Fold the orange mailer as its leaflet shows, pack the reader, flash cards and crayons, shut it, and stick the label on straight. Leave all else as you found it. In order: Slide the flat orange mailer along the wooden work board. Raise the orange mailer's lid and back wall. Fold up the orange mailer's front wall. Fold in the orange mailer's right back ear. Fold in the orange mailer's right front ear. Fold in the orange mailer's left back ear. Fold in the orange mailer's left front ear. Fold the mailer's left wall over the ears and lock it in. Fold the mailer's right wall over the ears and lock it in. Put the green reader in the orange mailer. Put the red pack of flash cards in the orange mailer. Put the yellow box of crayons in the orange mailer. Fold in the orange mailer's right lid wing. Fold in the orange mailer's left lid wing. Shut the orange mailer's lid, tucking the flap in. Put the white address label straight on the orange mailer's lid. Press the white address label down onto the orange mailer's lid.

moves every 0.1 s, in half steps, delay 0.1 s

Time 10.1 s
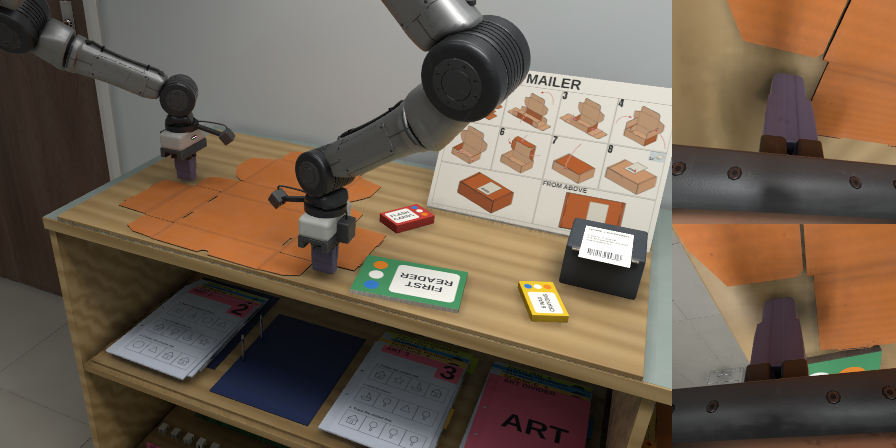C528 R496654485500600500542500591000e539555440 L420654577500600500461500408000e350568567

R499508502
hold
hold
R495504518 L506506485
R486500531 L506502471
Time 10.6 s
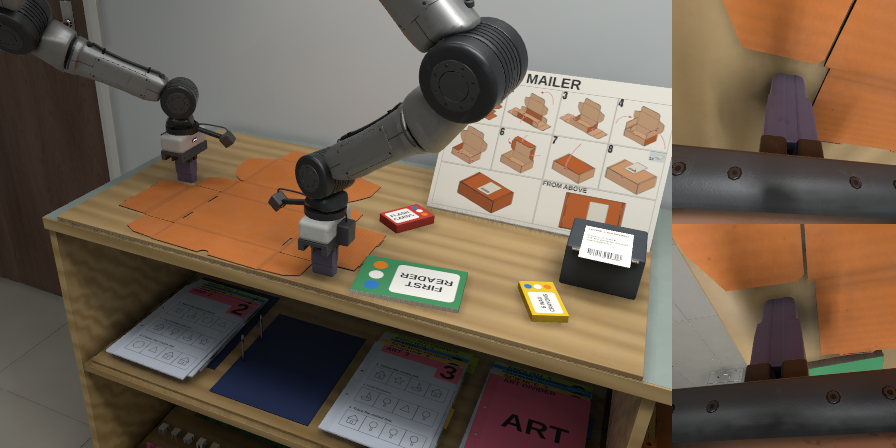C528 R496654485500600500542500591000e539556441 L420654577500600500461500408000e350568567

R457500518 L474502459
R430500488 L432500458500502500500
R417500468 L410500453
R427500467 L419500451500502500500
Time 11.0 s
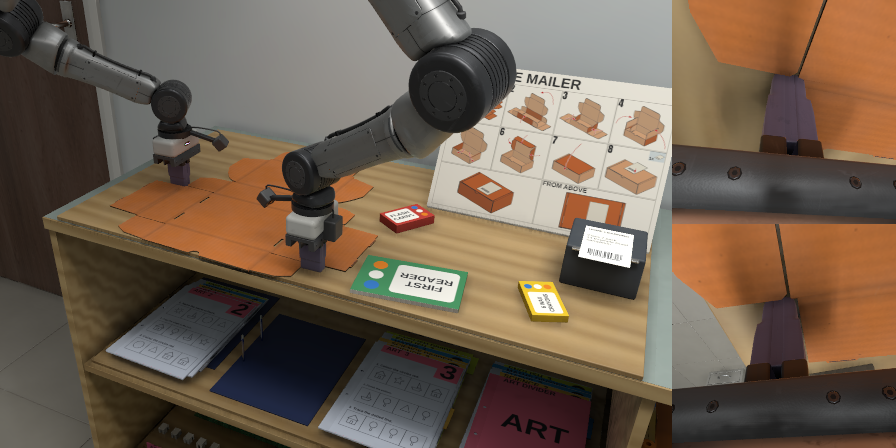C528 R483654486500600500542500591000e533561440 L409654568500600500460500408000e339567563

R447500463 L444502453
R459500463 L455502452498504499500
R469500468 L468500458
R482496477 L480496474
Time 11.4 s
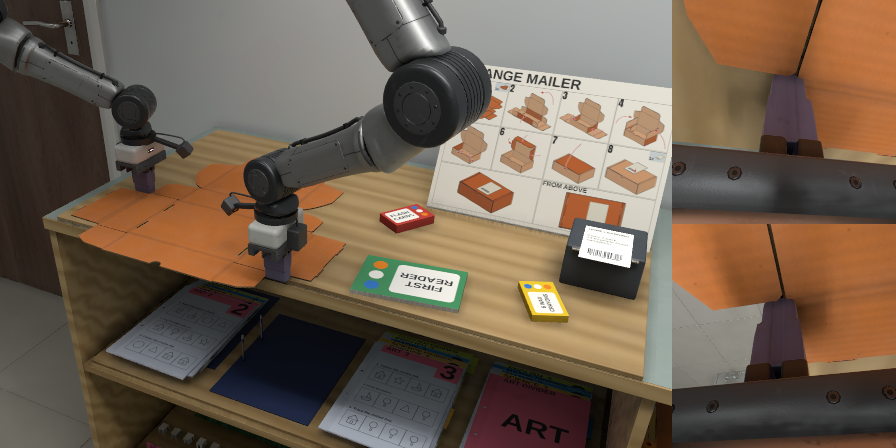C528 R475654479500600500542500591000e527563436 L399654560500600500458500409000e329564559

R499474479 L492476498
R501454480 L498454521498496499500
R468464501 L515456537485476499500
R428486530 L532468546470454498500
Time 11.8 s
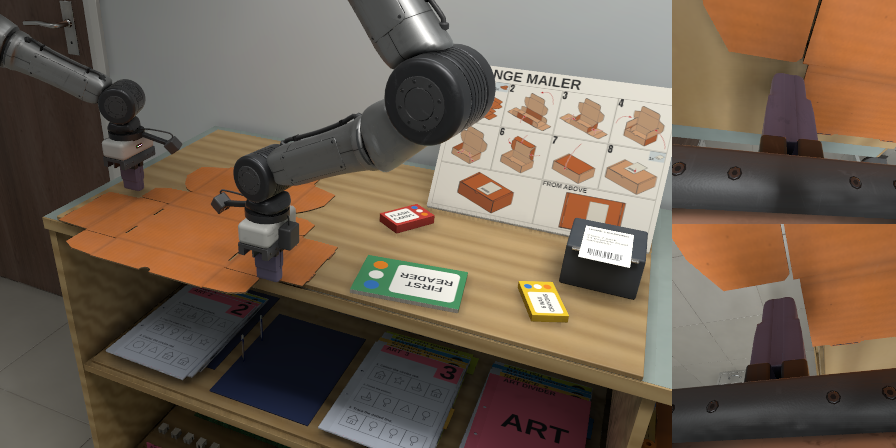C528 R471648475500600500542500591000e528561433 L398647561501600495465496406000e326561561

R406496546e437554530 L543474552465444498500
R406496546 L547474549463442497500
R408494542 L548474547463442497500
R406496541 L548474547463442497500e528502519
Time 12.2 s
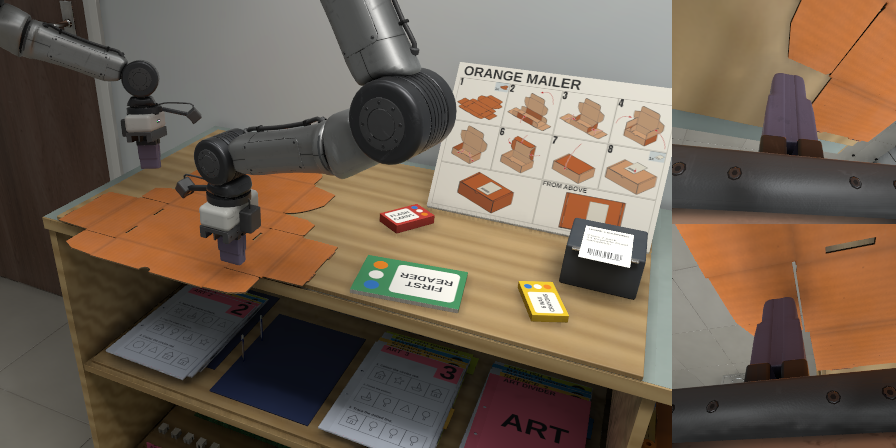C528 R451647485500600500542500591000e513572439 L408641572511595471507470405000e332562566

R407496544 L547474549464442495500
R413500541 L549476553465444493500
R441516528 L552490552466444491500
R470528514 L559506556467444485500
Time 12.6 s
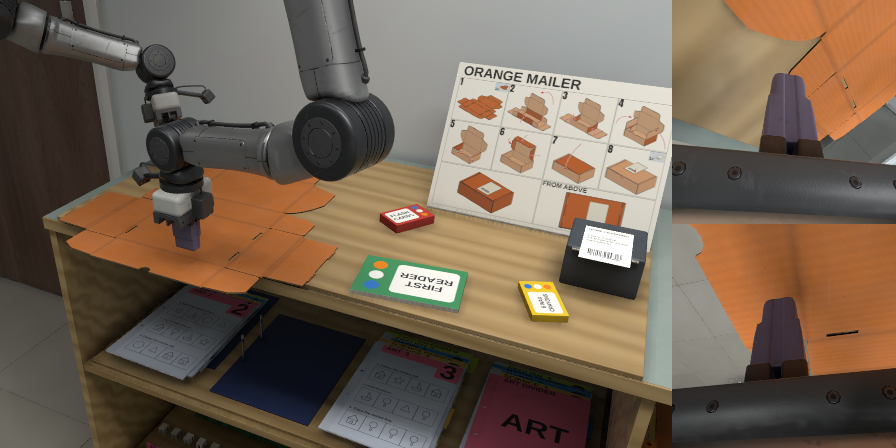C528 R434647493500600500542500591000e497580447 L417637582528585456539448424000e340564568

R491522504 L568526560471444478500
L571540564474444475500
L566544564477448475500
L562546564480450474500
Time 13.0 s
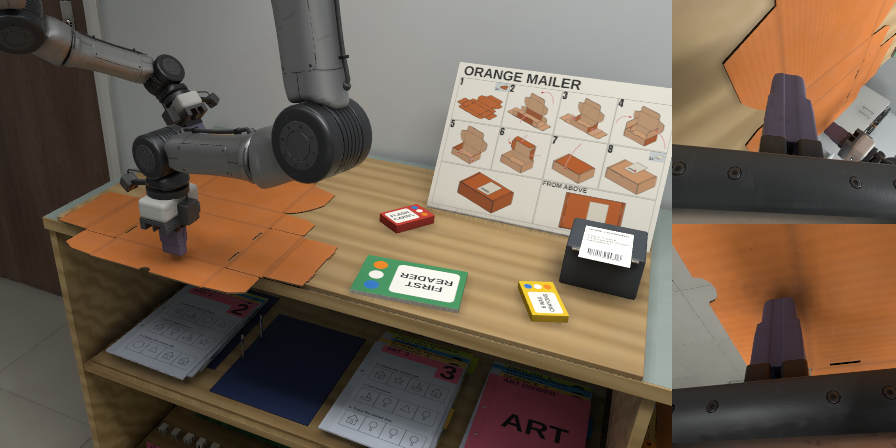C528 R431650494500600500542500591000e495580448 L433644598563565459554424463000e357570566

L543534543487466482500
L519514516497486494500
hold
hold
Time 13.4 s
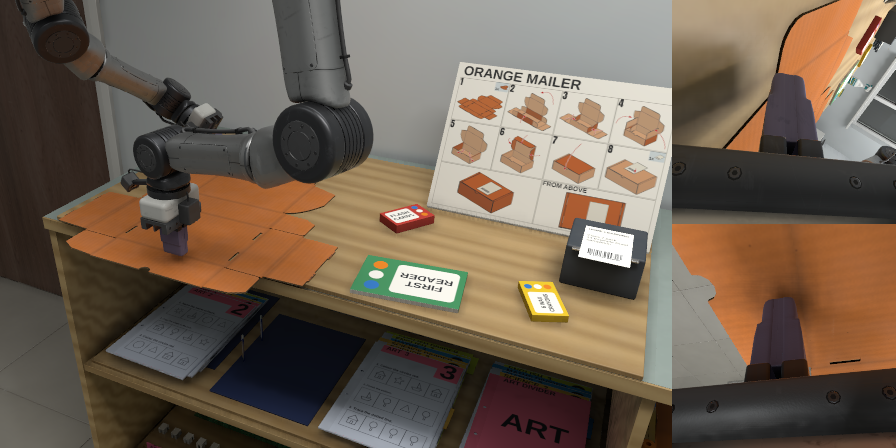C528 R432650494500600500542500591000e495580448 L439648603575557466552418476000e368572566

R499512502
R496522503
R494518503
R497512501
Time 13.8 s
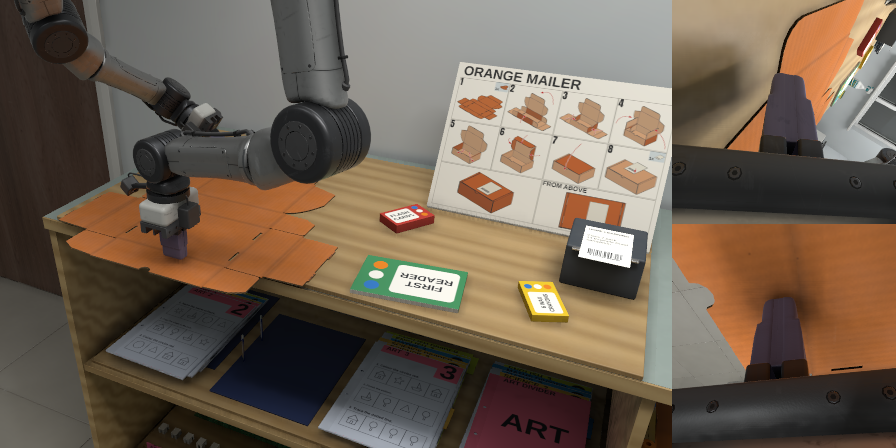C528 R431653494500600500542500591000e493581449 L439648603574558466552418476000e367572566

R500508500
R501508498
R501510498
R503510499 L500500500
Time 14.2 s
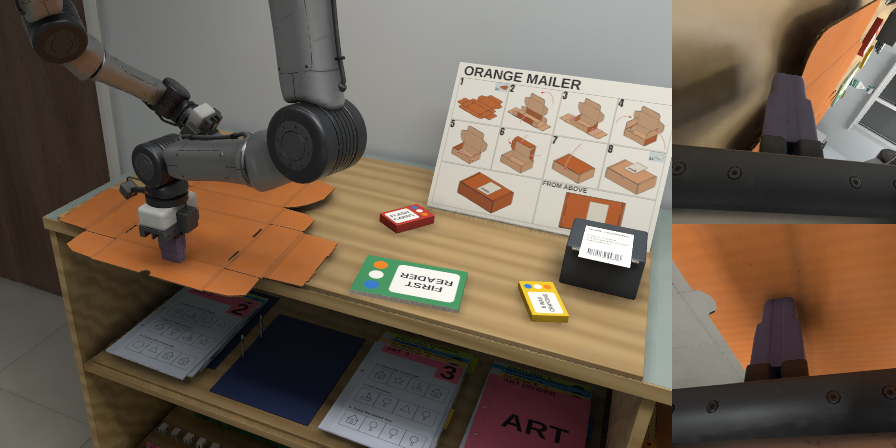C528 R430655494500600500542500591000e493581449 L439648603574558466552418475000e367572566

hold
hold
hold
L516500490
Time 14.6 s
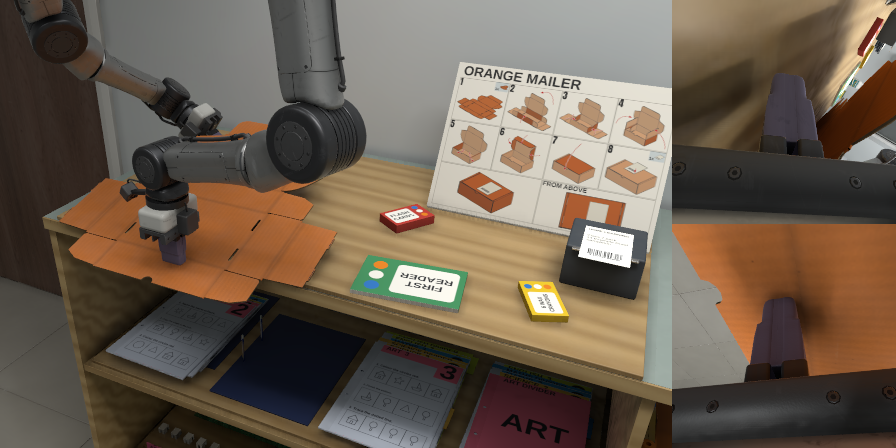C528 R431655494500600500542500591000e493581449 L439648603574558466552418475000e367572566

L533500484
L541500481
L536500483
R501496498 L522500489
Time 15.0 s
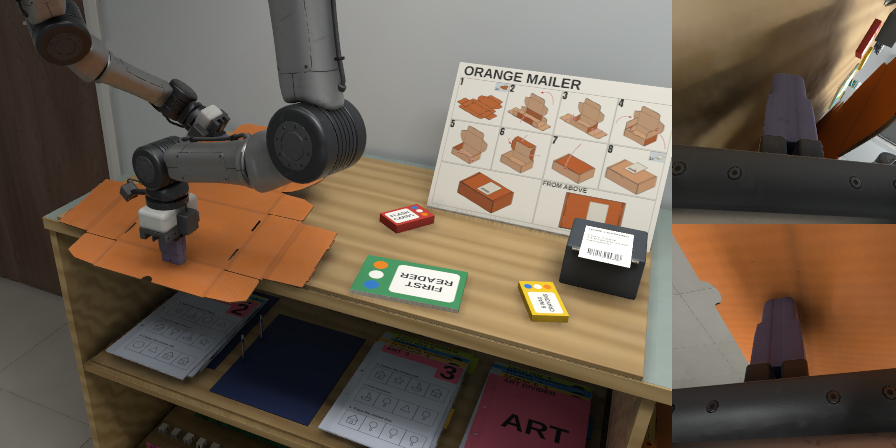C528 R431655494500600500542500591000e493581449 L446648600574558466552418476000e371573564

R502486501500500500540
R505474507500500500540
R512466515500500500540
R532470526500500500540
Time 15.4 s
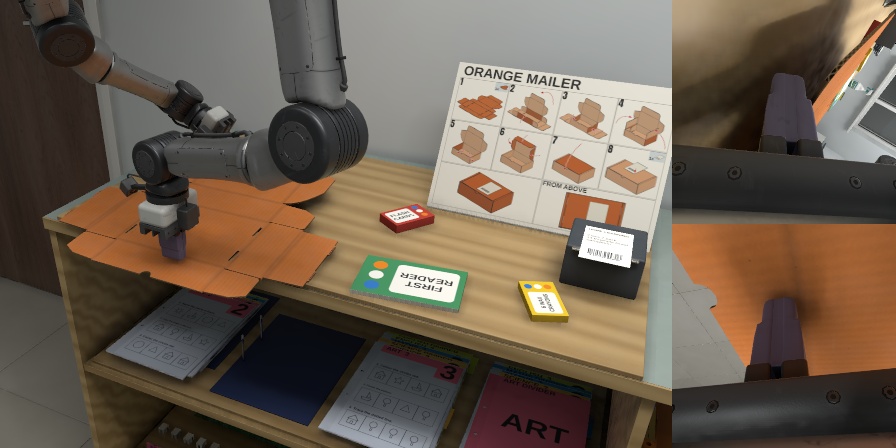C528 R432650496500600500542500591000e495580449 L447648599574558466552418475000e371573564

R548480534500498500540
R559490538500498500540
R561498539500500500540
R543516525500500500535
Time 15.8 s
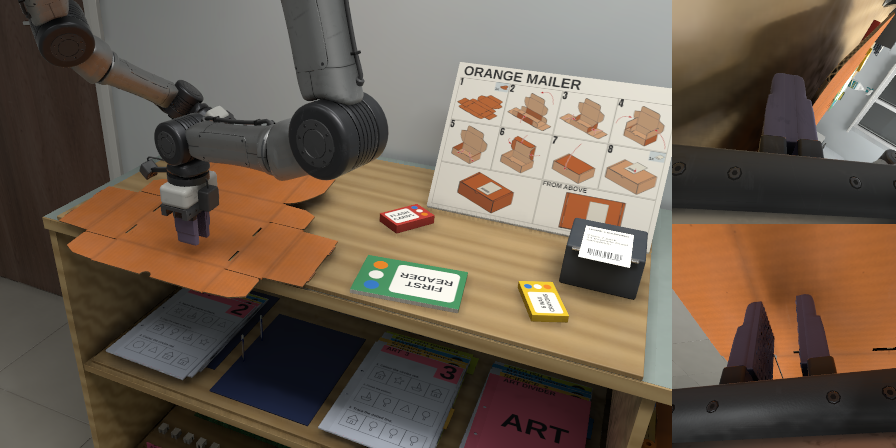C528 R444647503500600500541500591035e503579452 L447648599574558466552418475000e371573564

R522532514
R507536504
R502530501 L500494500
R502518501 L502462496501500503500
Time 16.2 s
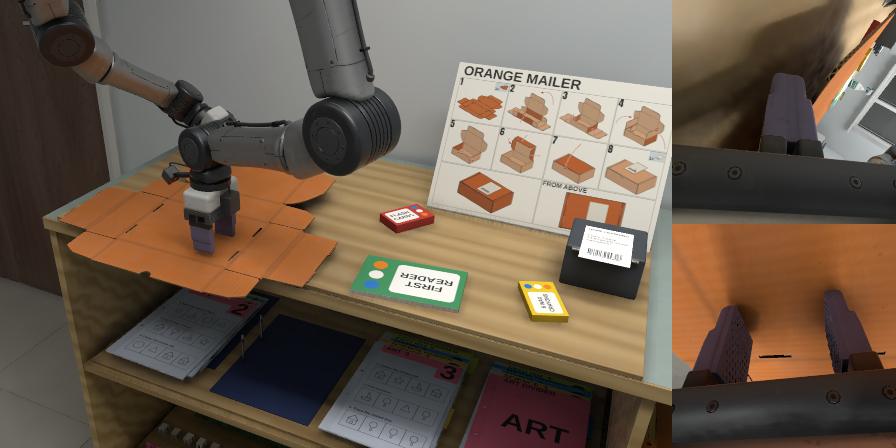C528 R447654505500600500541500591060e504579454 L447648599574558466552418475000e371573564

L499426493502500505500
R500510500 L491408482503500508500e408488504
L489404469503500508500e407480506
L485406456503500506500
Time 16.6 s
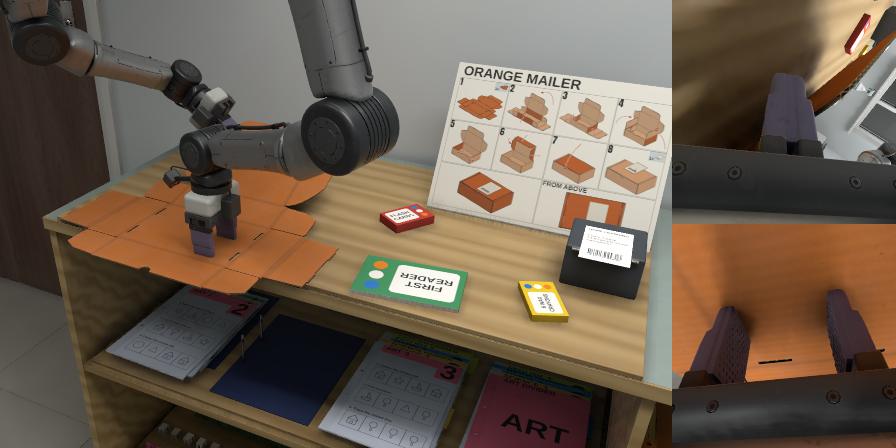C528 R447654505500600500542500591060e504579454 L446630595571563468557422474000e352570565

L482408448503500506500
R498510499500498500500 L478414439502500505500
L476420433502500505500
L471428426502500505500
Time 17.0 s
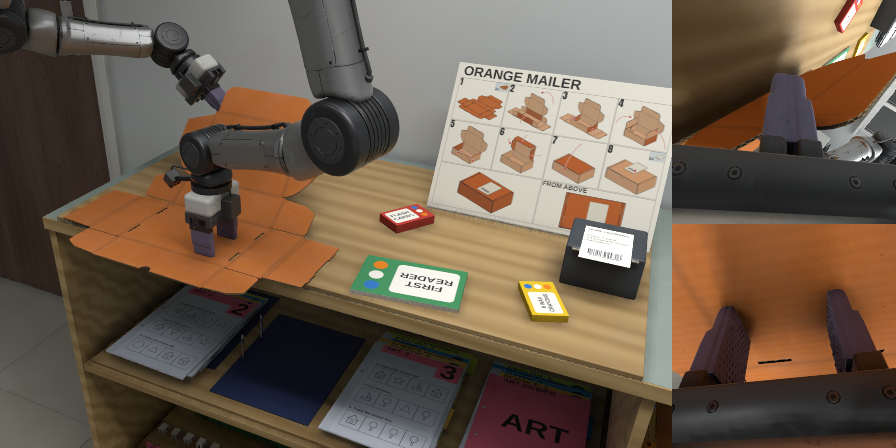C528 R447654506500600500543500590060e504579454 L441611582567568470561426472000e336566563

L469436421502500505500
L466448414502502505500
L464456409501502507500
L461468405500500509500
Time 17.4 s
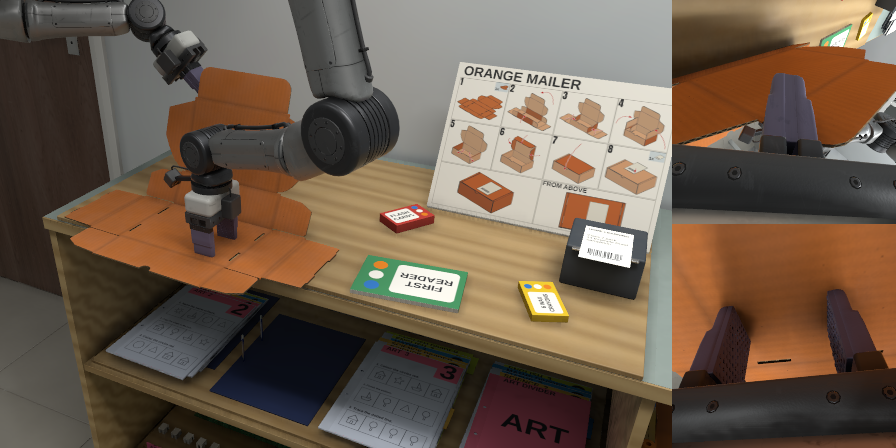C528 R447654506500600500542500591060e504579454 L434600567564571471564430470000e324562558

L462478404495500509500
L461490398485502515500
L461502396477502522500
L485504456488500510500
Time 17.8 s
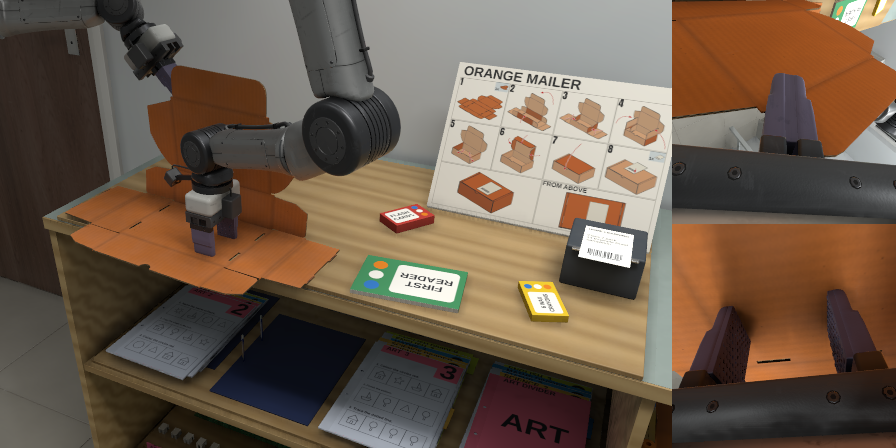C528 R447654506499600501542500591060e504579454 L425596546557575466571434474000e317560551

L517498541510500489500
L537502594518500482500
L540510600512500486500
L540520595506500489500
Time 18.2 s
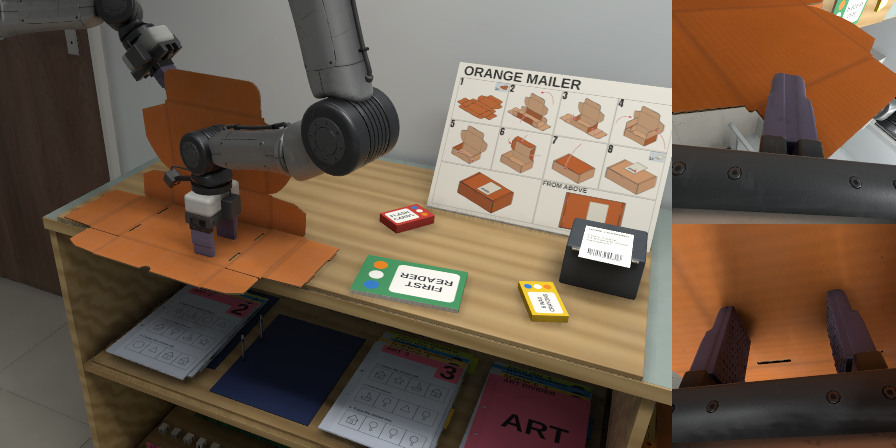C528 R447654506500600500542500591060e504579454 L429597554561573470567432471000e321561556

L538532592500500491500
R507496495 L535542588497500492500
R518476491 L533550585497500494500
R544472485 L525538556
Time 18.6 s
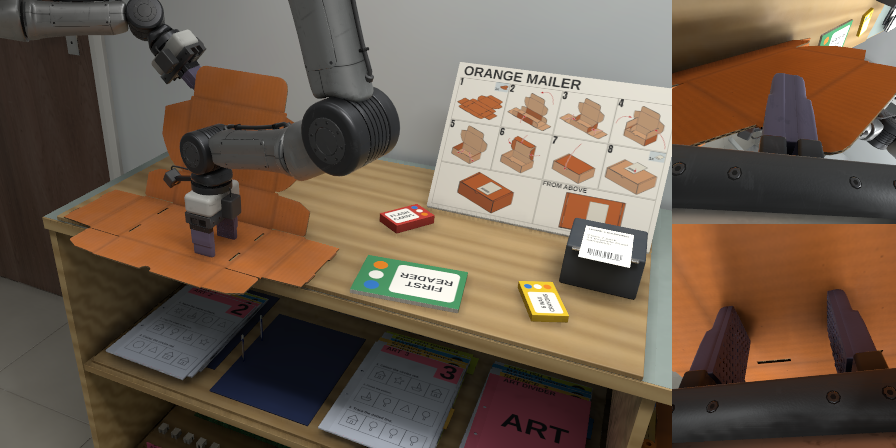C528 R448653505500600500542500591061e506579452 L437605574566569470562427471000e332564563

R572486479e562472480 L511516522501498498500
R586498473
R590502475
R593502474 L500500500500500500500
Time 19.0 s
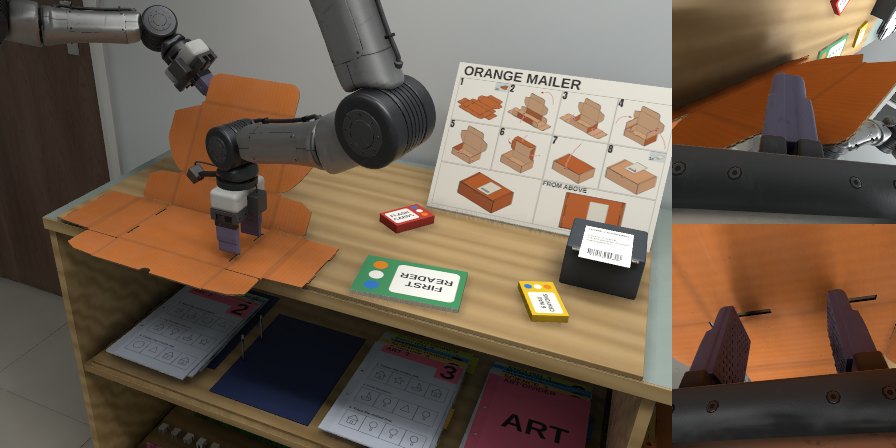C528 R464650500500600500542500591061e520571447 L440608579567568470562427471000e334564564

R590502475
R580506476
R564512481
R538520488
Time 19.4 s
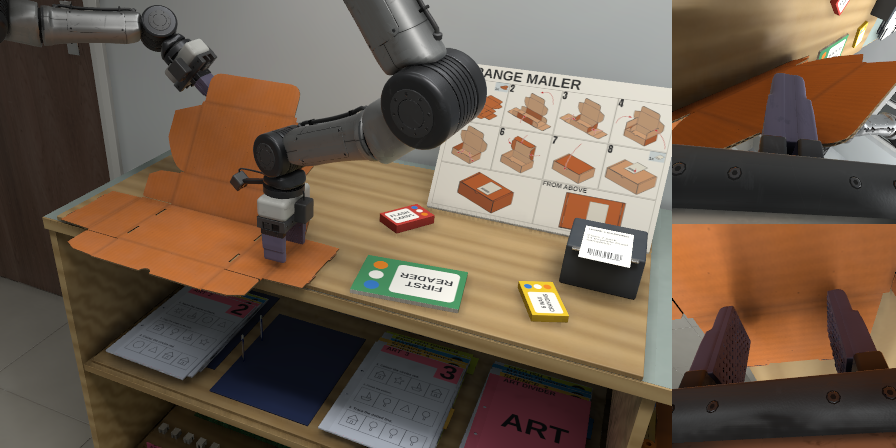C528 R482651495500600500542500591061e531563443 L440608579567568470562427471000e334564564

R515526497
R500520500
hold
hold
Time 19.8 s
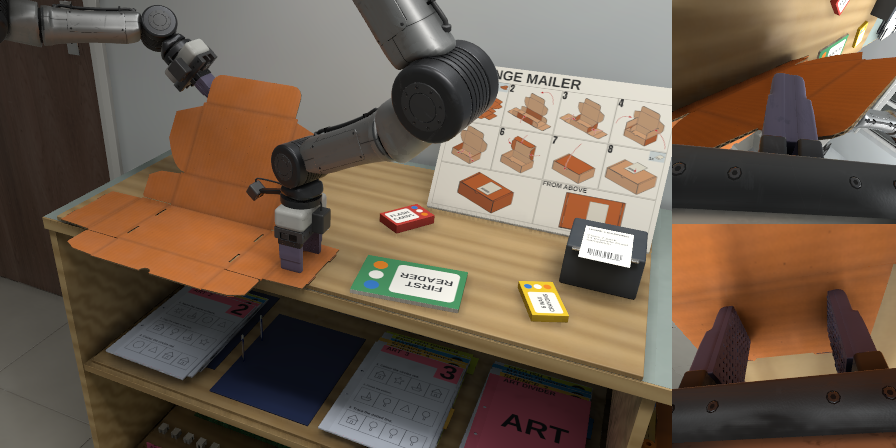C528 R486654494500600500541500591061e532563443 L440608580567568470562427471000e334564564

L495478466501502503500
L491456430502504505500
L477454414503504508500
L467464413503502508500
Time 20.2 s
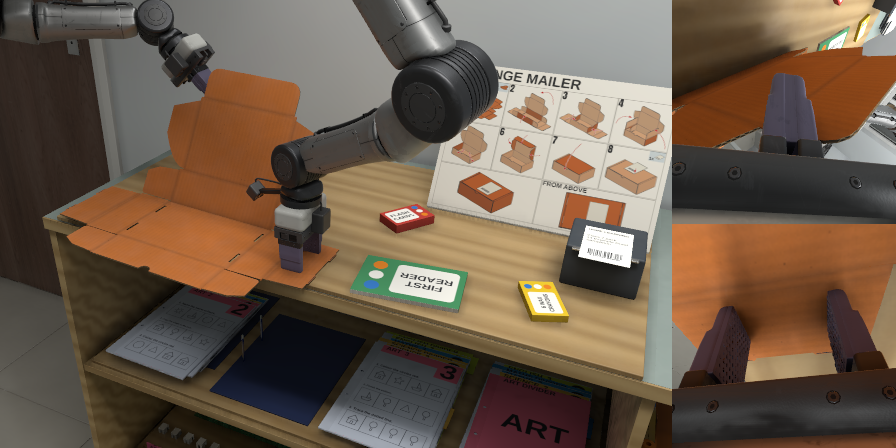C528 R486654494500600500542500591061e532563443 L438602570565570469563428470000e329563561

L464474409501500507500
L462482408497500510500
L460494405487500516500
L460508403477502522500
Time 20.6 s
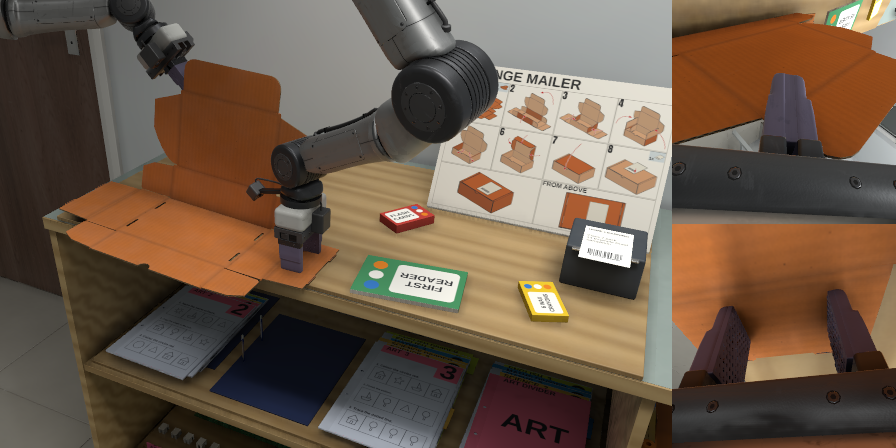C528 R486654494500600500542500591061e532563443 L430596551560574469568433470000e321561554

L464530409473502526500
L467548420473502526500
L476570438473504526500
L490586454475504523500
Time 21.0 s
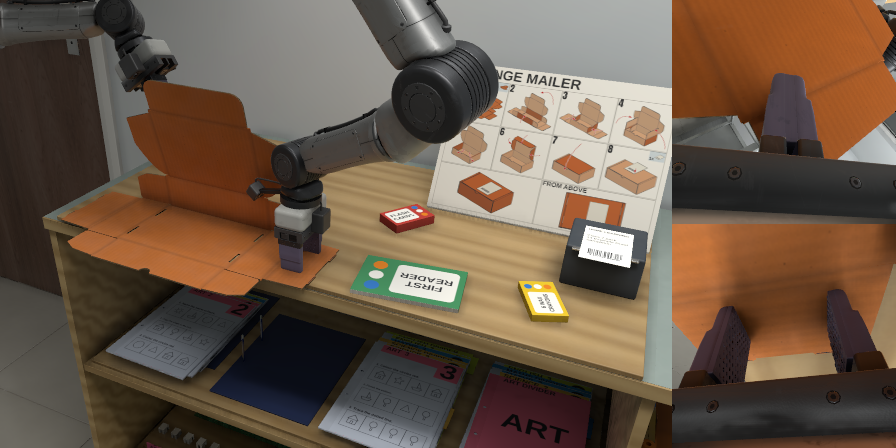C528 R486654494500600500542500591061e532563443 L423604533545576453579442482000e321564548

L500590473478504520500
L506594488481504519500
L514594503490504515500
L519592515501506512500
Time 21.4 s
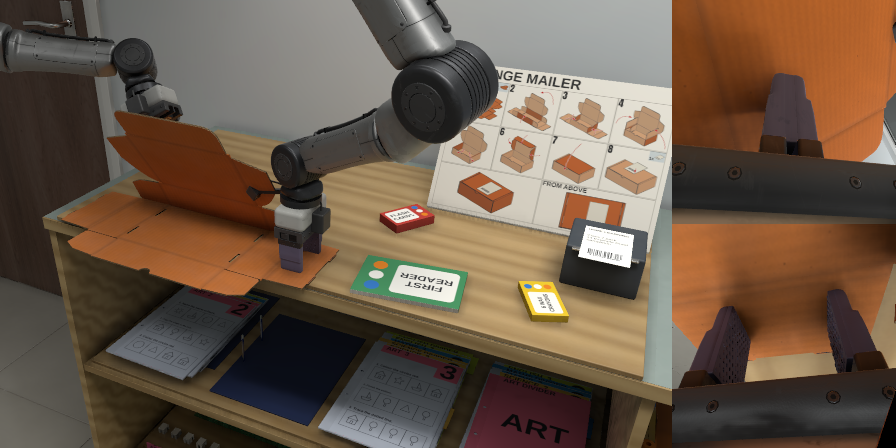C528 R486654494500600500541500591061e532563443 L424624528532573440587452488000e331571547

L525590526508506511500
L527582534513506509500
L518562523520508506500
L507538504525508504500
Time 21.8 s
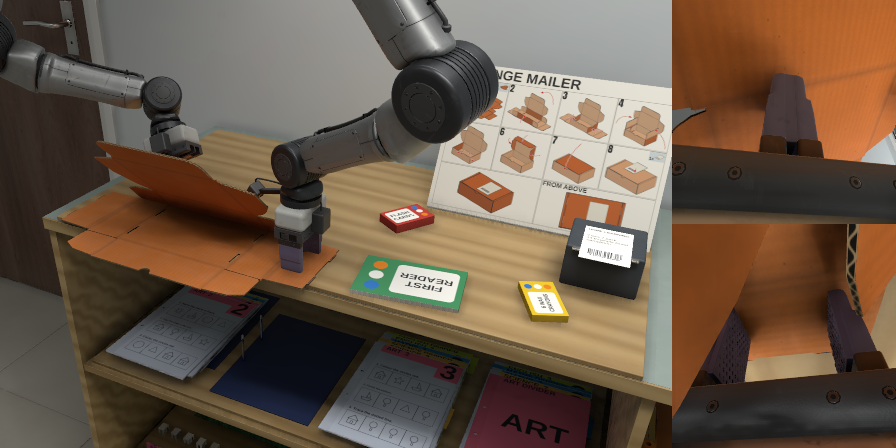C528 R486654494500600500541500591061e532563443 L429643533523579443589459481000e344576547

L501518498519504503500
hold
hold
hold
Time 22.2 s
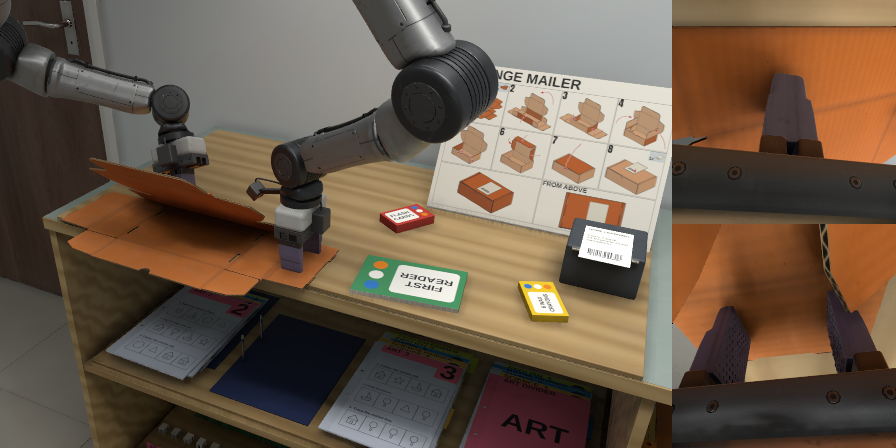C528 R486654494500600500541500591061e532563443 L430645533520584450589463474000e345576547

hold
hold
hold
hold
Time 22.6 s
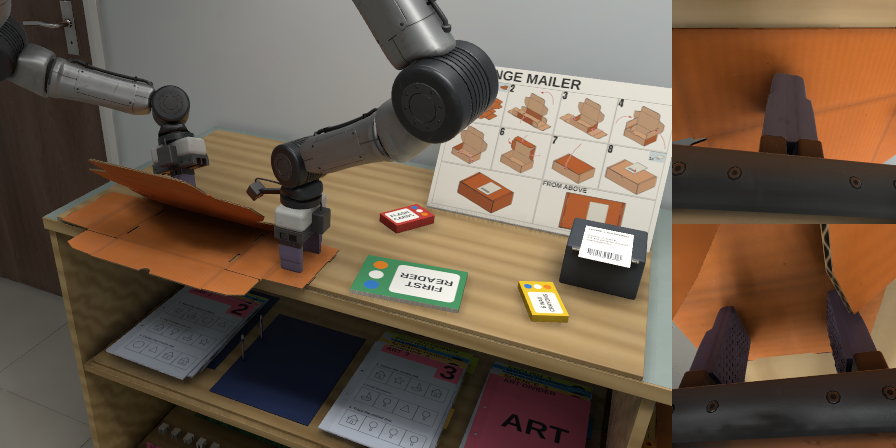C528 R486654494500600500541500591061e532563443 L430645533520584450589463474000e345576547

hold
hold
hold
hold
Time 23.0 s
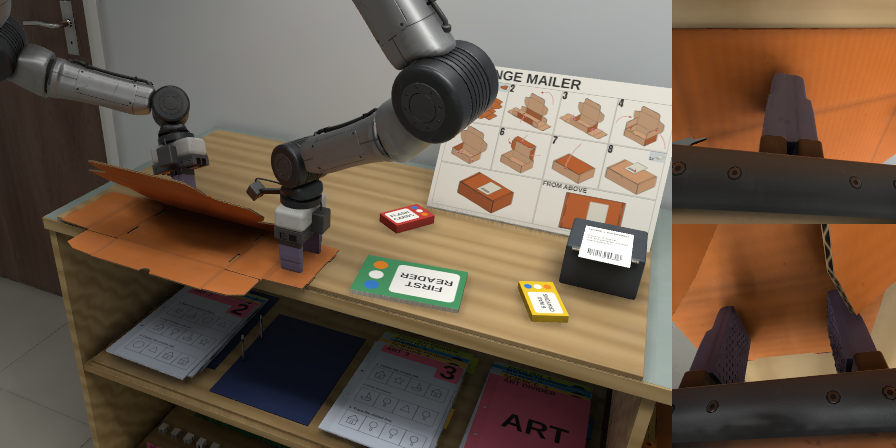C528 R486654494500600500541500591061e532563443 L430645533520584450589463474000e345576547

hold
hold
hold
hold
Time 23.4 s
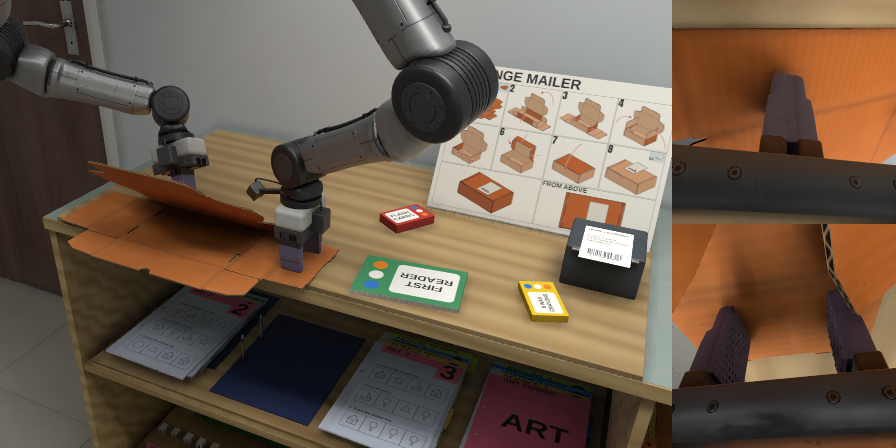C528 R486654494500600500541500591061e532563443 L430646533520584450589463474000e345576547

hold
hold
hold
hold
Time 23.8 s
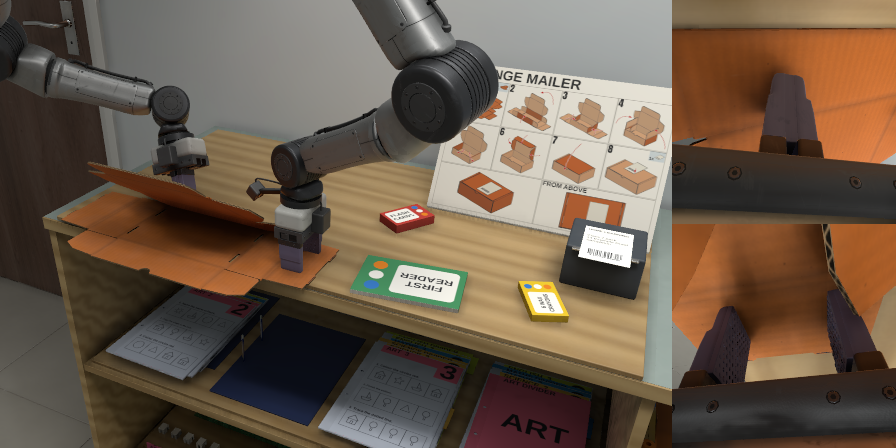C528 R486654494500600500541500591061e532563443 L430646533520584450589463474000e345576547

hold
hold
hold
hold
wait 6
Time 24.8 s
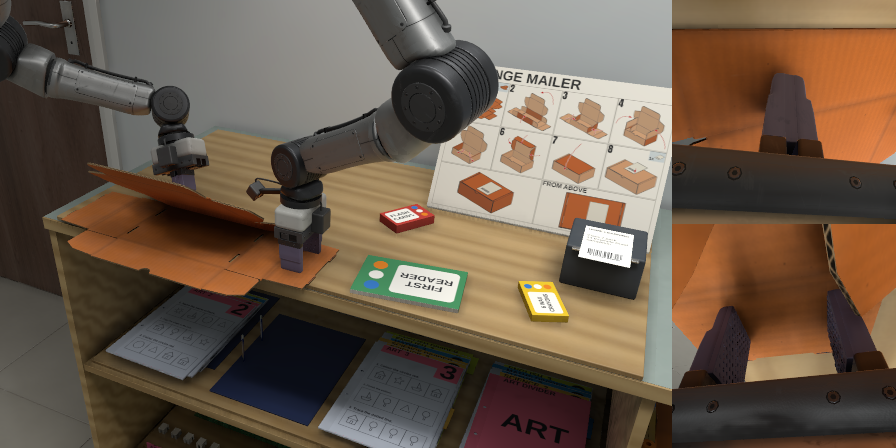C528 R486654494500600500541500591061e532563443 L430646533520584450589463474000e345576547

L500504500499498497500
L497496505488494496500
L494482508478492495500
L481454493480492494500
L474428473488494494500
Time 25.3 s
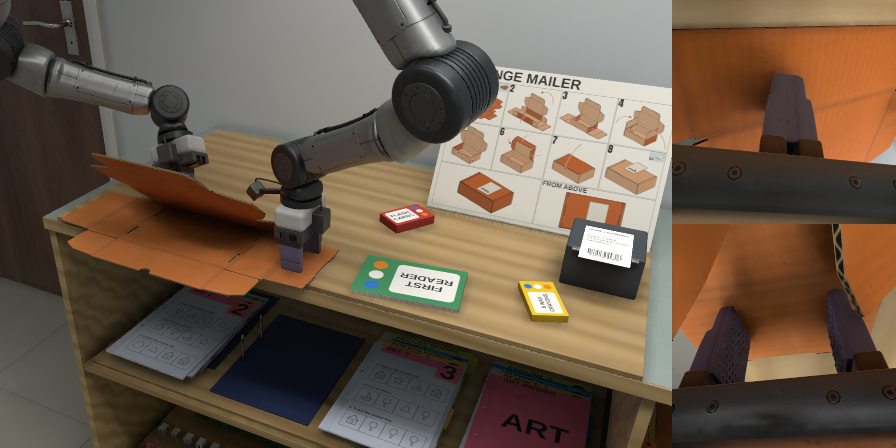C528 R486654494500600500541500591061e532563443 L428641533526577441589458483000e342575548

L471414465493496492500
L475408471496496491500
L478404486504494488500
L484402501511494483500
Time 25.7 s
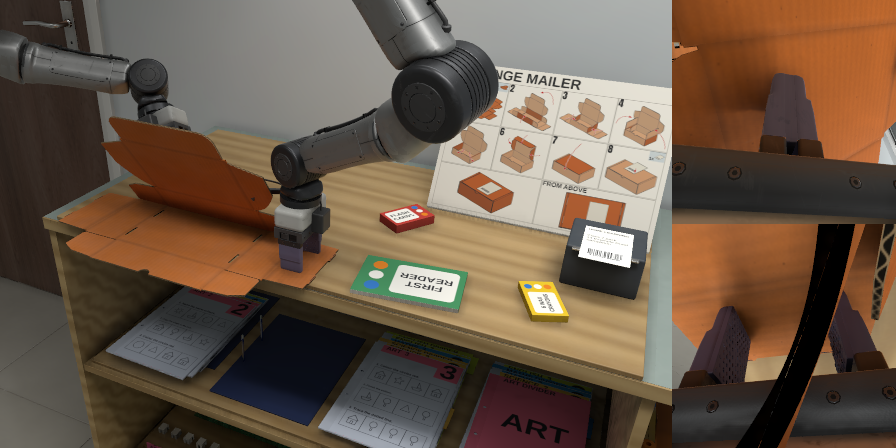C528 R486654494500600500541500591061e532563443 L424624528531574440587452487000e328569546

R500510500 L493402519520496479500
L501406537525496477500
L514420555526496475500
L527436570527498474500
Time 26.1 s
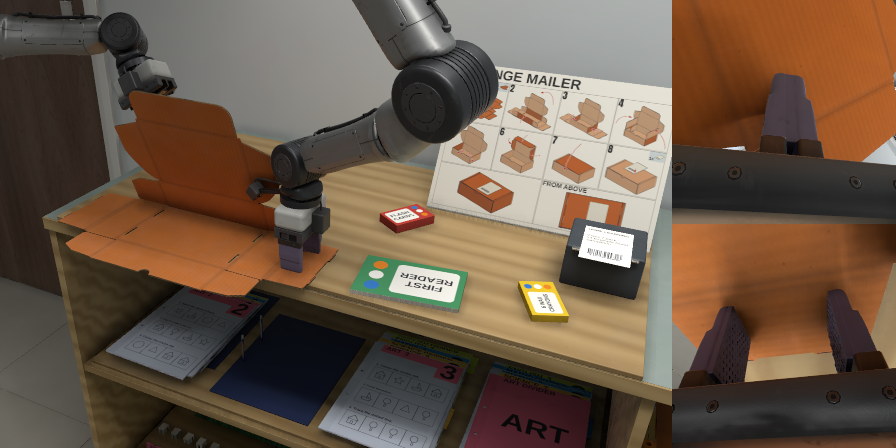C528 R486654494500600500541500591061e532563443 L423602535547576455578441480000e320563550

L535458584527498474500
L536480586525498474500
L534498578516500481500
L528508567508500489500
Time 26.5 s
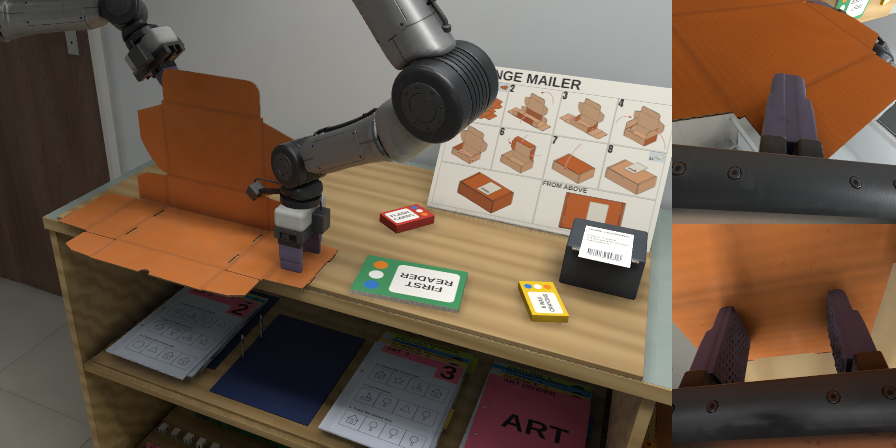C528 R486654494500600500541500591061e532563443 L430596551560574468568433470000e322562556

L527512561
L526516559500500496500
L526522559498500495500
L516524556498500495500
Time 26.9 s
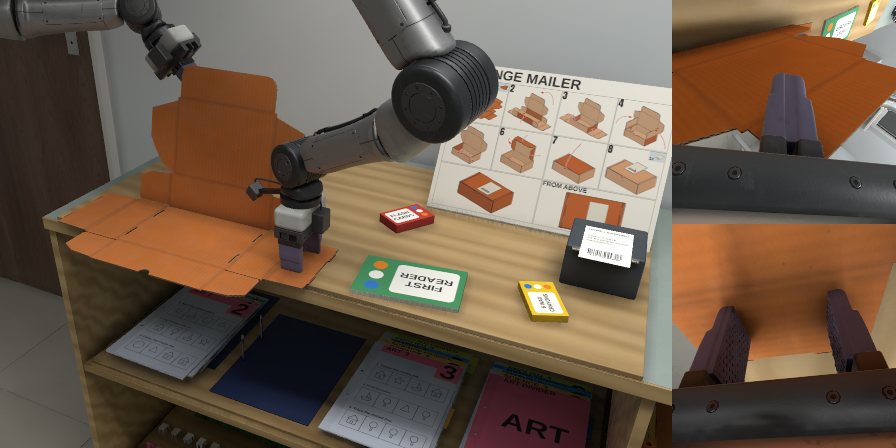C528 R486654494500600500541500591061e532563443 L436599564563571469564430469000e328563561

L475518552
L429510544
L408512524501498503500
R498504499501502498460 L412518504502500505500
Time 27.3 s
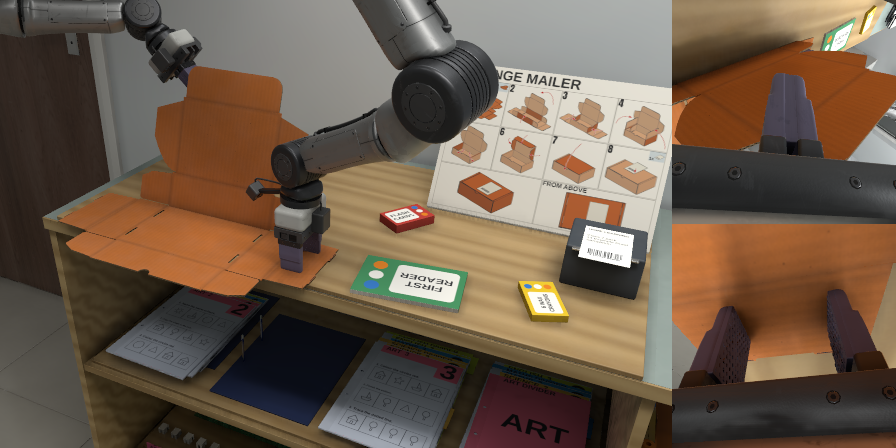C528 R486654494500600500541500591061e532563443 L428603575564570469563429469000e320556562

R489476487504504497460 L416526474504500509500
R475448474506506497460 L422530450506500510540
R452454453514504494460 L429536434506500514540
R434476441521502491460 L437540431509500518540
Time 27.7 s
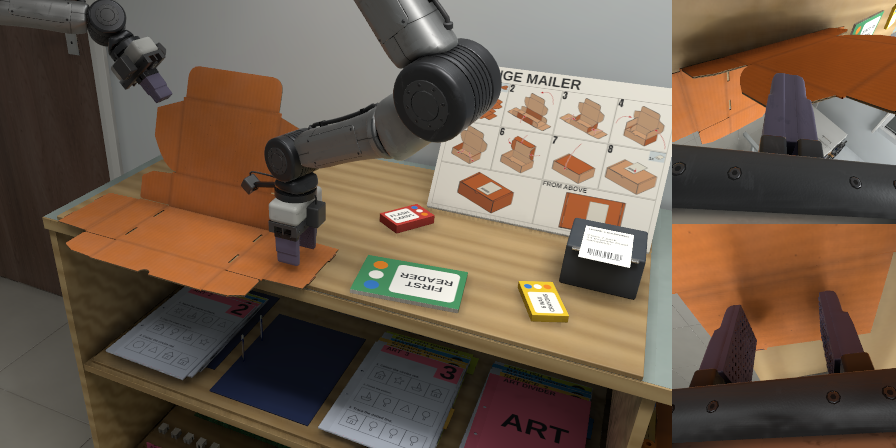C528 R480646488503600506543493590037e531561436 L408610566558576472569435467001e307548556

R421486436524500488464 L445542424509500521540
R419486435524500488500 L455544418510500523540
R421486434524500488500 L466544419511500526540
R423486435524500488500e437500447 L480544422513500527540
